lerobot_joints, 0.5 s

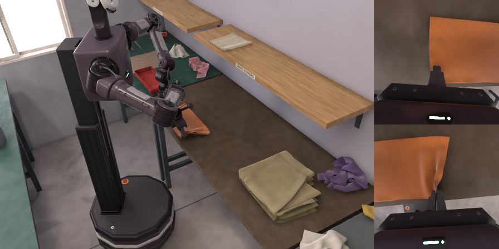R joints 70 24 -104 108 -65 -35 140, 367 -13 36, 20 11 -97, 48 -88 0, 2. L joints 74 71 -121 129 -49 -33 -17, 266 245 21, 6 -4 -100, 44 -90 6, 0. Torso joints 767. Base. Camera 541 -1471 1176, -8 80 -59, 100 5 -7
{"right_j1.pos": 69.5, "right_j2.pos": 23.5, "right_j3.pos": -103.7, "right_j4.pos": 108.1, "right_j5.pos": -65.5, "right_j6.pos": -35.3, "right_j7.pos": 140.1, "right_grip.pos": 2, "left_j1.pos": 74.4, "left_j2.pos": 70.8, "left_j3.pos": -121.2, "left_j4.pos": 129.1, "left_j5.pos": -49.3, "left_j6.pos": -32.8, "left_j7.pos": -16.9, "left_grip.pos": 0, "t1.pos": 767.3, "forward.pos": 0.0, "left.pos": 0.0, "turn_left.pos": 0.0}

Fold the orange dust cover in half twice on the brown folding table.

{"right_j1.pos": 69.5, "right_j2.pos": 23.5, "right_j3.pos": -103.7, "right_j4.pos": 108.1, "right_j5.pos": -65.5, "right_j6.pos": -35.3, "right_j7.pos": 140.1, "right_grip.pos": 5, "left_j1.pos": 78.1, "left_j2.pos": 71.4, "left_j3.pos": -118.0, "left_j4.pos": 131.2, "left_j5.pos": -56.2, "left_j6.pos": -29.5, "left_j7.pos": -12.6, "left_grip.pos": 0, "t1.pos": 767.4, "forward.pos": -0.1, "left.pos": 0.1, "turn_left.pos": 0.0}
